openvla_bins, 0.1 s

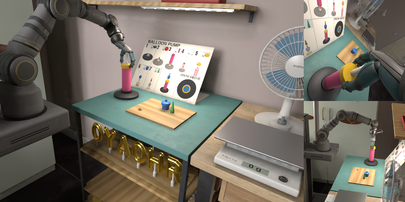R -124 -181 1095, -5 92 38, 79 27 -56, 48, tips 13 7 105, 18 68 105, 3 68 105. Base. Camera 1300, 5 -92 -38

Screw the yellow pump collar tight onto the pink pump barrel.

128 128 128 127 156 139 104 128 128 128 128 128 128 128 128 128 128 128 128
